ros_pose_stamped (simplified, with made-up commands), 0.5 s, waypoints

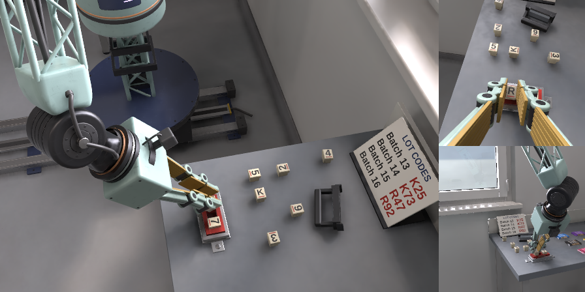R 859 121 63, 1 59 -81, 100 -1 1, 19. Camera 1249 54 836, -54 13 -83, 21 98 1
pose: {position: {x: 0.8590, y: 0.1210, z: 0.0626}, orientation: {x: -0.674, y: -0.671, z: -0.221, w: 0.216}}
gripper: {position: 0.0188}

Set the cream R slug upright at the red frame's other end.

pose: {position: {x: 0.8587, y: 0.1211, z: 0.0552}, orientation: {x: -0.675, y: -0.671, z: -0.220, w: 0.215}}
gripper: {position: 0.0134}
